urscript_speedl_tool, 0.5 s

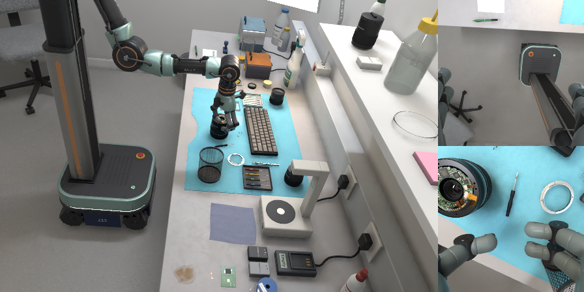R 101 786 1025, 1 100 1, 58 0 -82, 27, tips 0 -22 129, 12 21 131, -12 21 131. L -114 387 1675, 0 100 0, 0 0 -100, 126, tips 0 75 145, 12 -74 147, -12 -74 147. Camera 892, 7 65 76, 99 -11 0

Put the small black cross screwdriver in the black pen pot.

speedl(in_tool([0.006, -0.006, 0.033, 0.02, -0.03, -0.10]), a=5) # right
rq_move(201) # right
set_thumb([0.000, 0.000, 0.000]) # right
set_index([0.000, 0.000, 0.000]) # right
set_middle([0.000, 0.000, 0.000]) # right
speedl(in_tool([0.000, 0.000, 0.000, 0.00, 0.00, 0.00]), a=5) # left
rq_move(0) # left
set_thumb([0.000, 0.000, 0.000]) # left
set_index([0.000, 0.000, 0.000]) # left
set_middle([0.000, 0.000, 0.000]) # left
